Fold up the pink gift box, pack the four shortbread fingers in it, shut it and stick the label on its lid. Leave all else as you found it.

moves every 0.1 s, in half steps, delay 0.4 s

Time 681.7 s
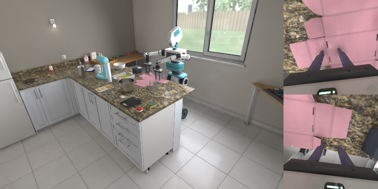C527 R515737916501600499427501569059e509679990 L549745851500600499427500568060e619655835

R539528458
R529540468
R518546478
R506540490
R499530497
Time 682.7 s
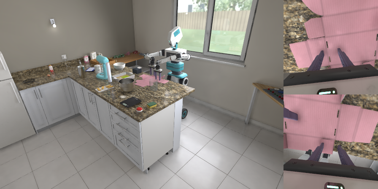C527 R532744900501600498427502569060e510684973 L549745851500600499427500568060e618655835

R451460538
R435474533
R425488520
R414496487
R408500455
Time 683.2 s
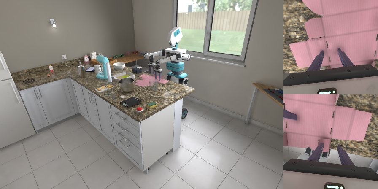C527 R526737906501600498427502569060e509680980 L549745851500600500427500568060e618655835

R410502433
R415504425
R418506419
R422506417
R432506423
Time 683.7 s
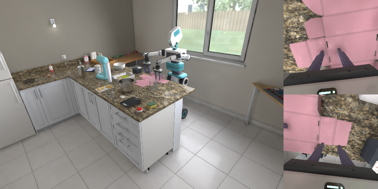C527 R505734903502600499427502569060e509678976 L549745851500600499427500568060e619655835

R447506430
R476502443
R509500454
R530498455
R542500451
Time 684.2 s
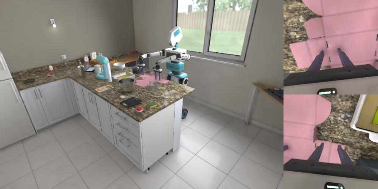C527 R485734883502600499427502569060e517675948 L549745851500600500427500568060e619655835

R545512453
R541528455
R532542466
R522548476
R507544488
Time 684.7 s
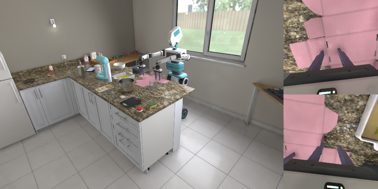C527 R491734871501600499427502569060e523674938 L549745851500600500427500568060e618655835

R498534496
R495522501
R495510501
R488490509
R477466519
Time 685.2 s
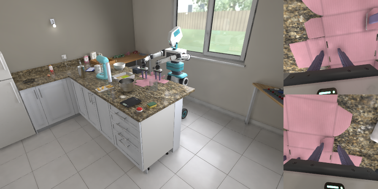C527 R498744864501600499427502569060e526679934 L549745851500600500427500568060e618655835

R465452530
R458456538
R470472552
R493488566
R531500568 L502522497500502500500
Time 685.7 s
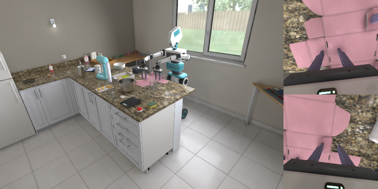C527 R495739867501600498427502569060e523676938 L549745851500600500427500568060e619655835

R569506556 L510522487500504500500
R579512527 L516522477500508500500
R570512496503504499500 L524522468500508500500
R564514476 L525522466501506498500
R564516471503504499500 L523522470501504498500
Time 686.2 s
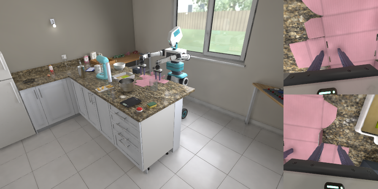C527 R495734883500600498427502569060e513677958 L549745851500600500427500568060e619655835

R563516473503504499500 L517522480500504500500
R558514477503504499500
R540510485500504500500
L508522491
hold
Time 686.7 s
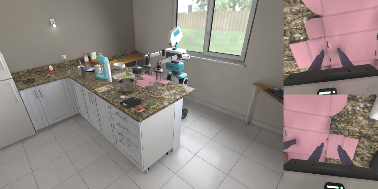C527 R514737882500600499430500571060e514679955 L553745846500600500430500572059e623655832

hold
hold
hold
hold
R498502496
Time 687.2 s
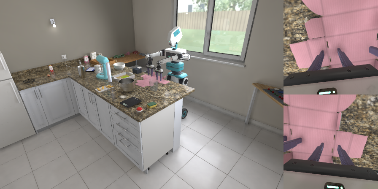C527 R521738879499600499431500572060e515680954 L553745846499600500431500572059e623655832

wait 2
R495522501500498500500 L505522496
R490542505 L501522498
R491546504 L501516498
R496536500 L501508498
R498522499 L503488495e507488500
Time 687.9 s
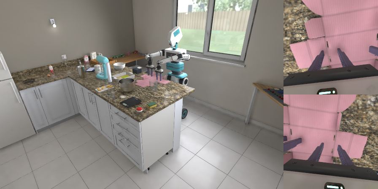C527 R521739879500600499431500572060e515680954 L553745846500600500431500572059e623655832

L509468485502498501500e520478494
L529462457e544478478
L552476426e563488466
L555490410e565496467
L542498404
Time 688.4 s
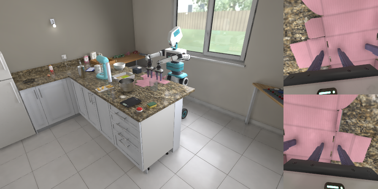C527 R520746880499600499430500572060e514683955 L553743845500600500431500572060e625653831

L513504402
L486512405
L459522421500500500500
L446528439
L454520467
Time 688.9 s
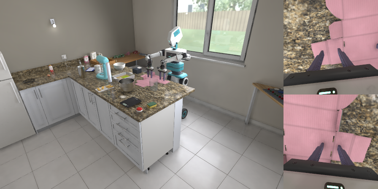C527 R520746880499600499430500572060e514683955 L565738824499600501430499572060e638653824

R498514499500500500500 L472506492
L482490506
L485478509e492484509
L481470516e487478513
L475468522
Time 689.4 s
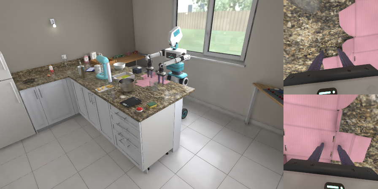C527 R520746880500600500430500572060e515683955 L556743808499600502430498572060e627662828

L467470531
L457476539502500501500
L452488548
L449500549
L453516546
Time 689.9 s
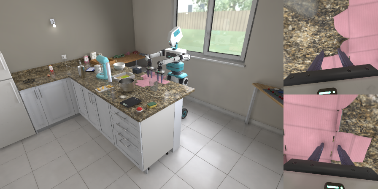C527 R520746880499600500430500572060e515683955 L551735812499600501430499571060e623658831

L458530542
L467542531
L479546520e480518518
L491540506e490512508
L498532499e497512501
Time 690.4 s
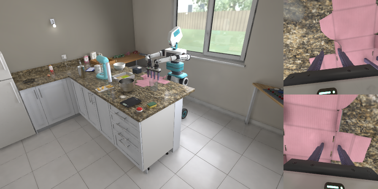C527 R520746880500600500430500572060e515683955 L539735825499600501430498571060e612661839

L500520496e501508498
L501502494e503504495
L508480486e511490490
L518458478e519474484
L530450467e533464476
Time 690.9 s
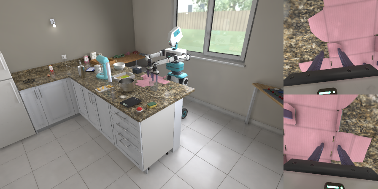C527 R520746880499600500430500572060e515683955 L535744828498600502430498572061e609665842

L542460458
L557474460
L570486477
L583496506
L590502534e589462461
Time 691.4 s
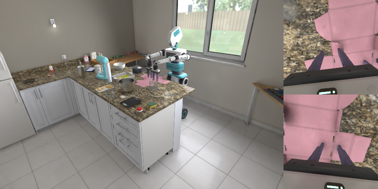C527 R520746880500600500430500572060e515683955 L541735823498600501430498572060e616659836

L590504552e585462472
L588506563e578470480
L582508569
L575508574
L564508572
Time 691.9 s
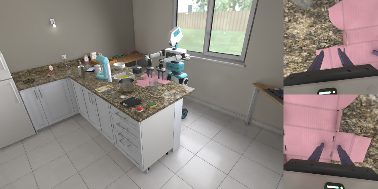C527 R520746880500600500430500572060e515683955 L562733824498600501430498571060e639650825

L548506567e522484502
L516500554
L482492545
L459492545
L451500550
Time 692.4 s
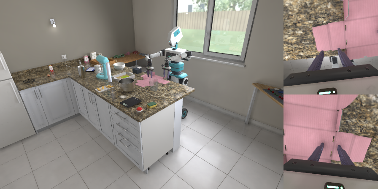C527 R520746880500600500430500572060e515683955 L582734843498600501430498571060e653645822

L452514548
L458528542
L467540531e453512516
L479546520e465514511
L490540505
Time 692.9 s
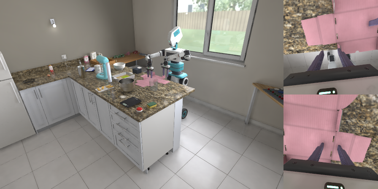C527 R520746880500600500430500572060e515683955 L576733856499600501430499571060e640644827

L499530497
L502518497
L502504497
L509480489
R497510501 L520456479
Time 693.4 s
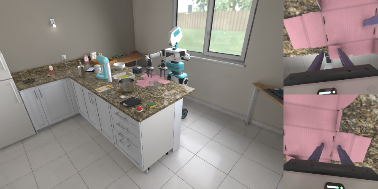C527 R520746880500600500430500572060e515683955 L570743862499600501430498572061e632647829

R496484502 L530450467
R493450503 L538456457e558478486
R492416505 L540456457
R495408509 L536456464
R497442505 L521474480
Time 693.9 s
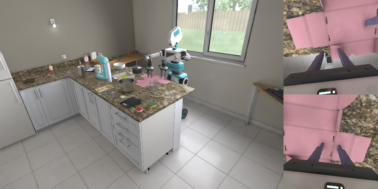C527 R519746880500600500430500572060e514683955 L573738859498600501430498571060e640645827

L506492494
R500502500
hold
R502500501
hold
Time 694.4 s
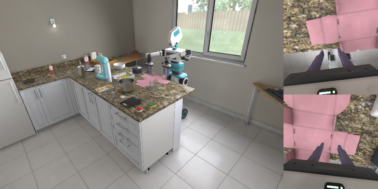C527 R518728881499600499430500572060e514675955 L581728850498600501430498572060e651642824

R499500502
R501500503
hold
hold
R500500500
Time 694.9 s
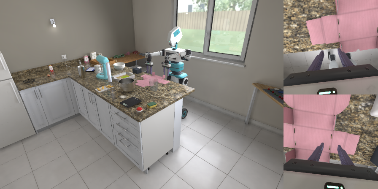C527 R518728881500600500430500572060e514675955 L581728850499600501430498572060e650642825

hold
R519494495501516491540 L499498502500516500526
R558486486500548474500 L497496505500546500500
R580482481500570462500 L495496509500566500500
R583482483501576461500 L495496511497572501500e490504501
R576488488501578461500 L494494513497572501500e489500503
R570494493500578458500 L493494515500572500500e487506502
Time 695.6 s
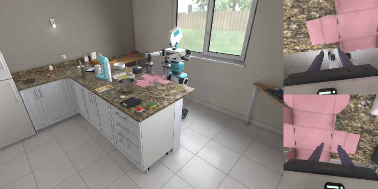C527 R521727881505600499438503578060e514675954 L581728851499600501437498578061e650643824

R564496495500578458500 L492498514500572500500e486510501
R561496493500576458500 L489500514499572502500e483510501
R561496493499576460500 L487498518497572501500e480508502
R558496493499578460500 L489500519498572499500e477510503
R564506476500562465500 L484504523500568500500e476510504
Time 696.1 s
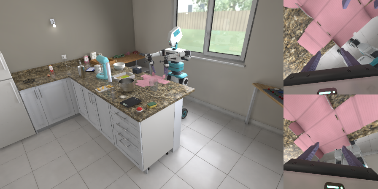C527 R542724877536592484509514599100e512684962 L579727854500600501500499600086e647645824

R574524444501534479500 L477510526500560500500e467510508
R564528441500512493500 L479510522499542502500
R533516469 L491508511500518500500
R506504494500500500500 L498502503500504500500
L499498502
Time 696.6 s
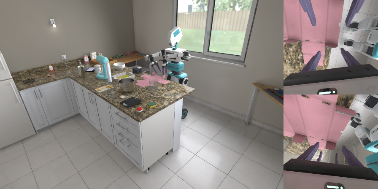C527 R560725873546577456569500572100e512693970 L575727860500600500561500579086e640647825

hold
hold
hold
hold
R498500499
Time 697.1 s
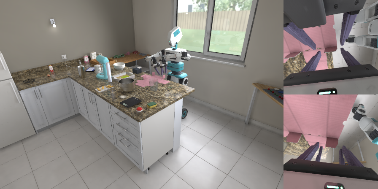C527 R566727867546577455571499571100e513694966 L573728862500600500572500570086e638648826

hold
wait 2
R500540500 L500528500
R498576499 L498556499
R497582501 L498566499
R497566501 L500558500e490524497
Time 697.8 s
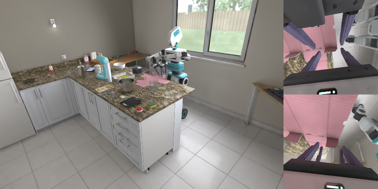C527 R566727867546577455571499571100e513694966 L573728862500600500571500570086e638648826

R500544500 L502538501e494514499
R500526500 L500518500e498506499
R502520501 L493502493
L486492484
L484478483
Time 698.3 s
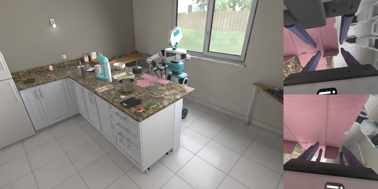C527 R565744866546577455571499571099e515702969 L573742862501600500571500570086e635654825

L484464483
R502518501507500497500 L476456478
L468458469
L460464462e492486509
L456474457e487490511
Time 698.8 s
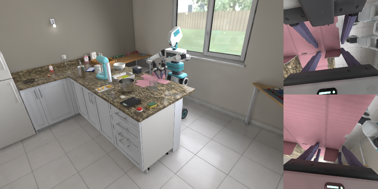C527 R565744866545576453571502570100e515702970 L571740860501600500572499570087e635653825

L454486453498500503500e483500508
L453498450e481508507
L454510453e479512508
L459520456
L466522463
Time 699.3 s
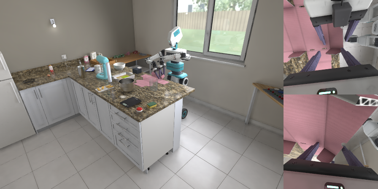C527 R565744866544576452571503570101e515702970 L563729852502600501572498570088e632651828

L476522471
L487518483
hold
hold
hold
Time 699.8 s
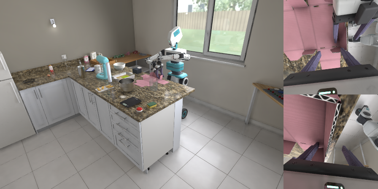C527 R565744866544576452571503570100e515702970 L553728843502600502571497570086e626654830

R500502496508504495465
R493488484508508495500
R482484475
R474488470504502498500
R466494468
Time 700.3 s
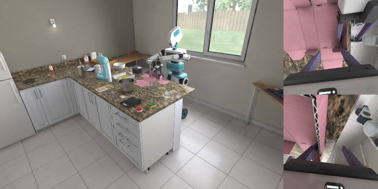C527 R565744866544576452572503570100e515702970 L552728842501600501571499570086e626654830

R463500465
R472508473
R482518484
R493522493 L503514499
R497520498
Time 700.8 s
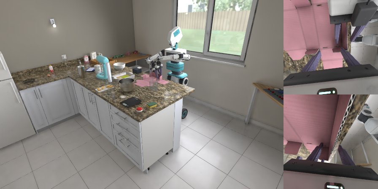C527 R558742859544577453574499567065e516700963 L552728842501600501571499570086e626654830

R498520499
hold
hold
L500494496
L495476492
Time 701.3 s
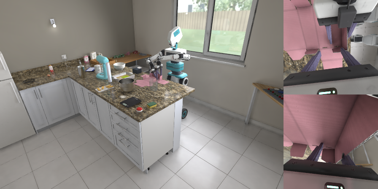C527 R555744856544576452574500567065e517701962 L553728842500600501571499570086e626654830

L468472471
L441486447498502503500e455504528
L421512430489506510500
L417532426482508517500
L445554448487506513500
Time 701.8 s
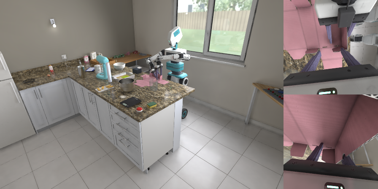C527 R555744856543576452574501567065e517701962 L552725841500600500572500570086e625653831

L475570475
L492578490498500503500e493532496
L497572498
L504544505
L513512510
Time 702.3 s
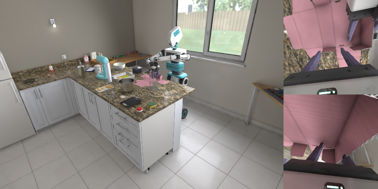C527 R555744856543576451574501567065e517701962 L535732826492599492574511566086e615661836

L514482511502500497500
L517466515507500493500
L525458525512500488500
L534456532514500485500
L543464540515502483500
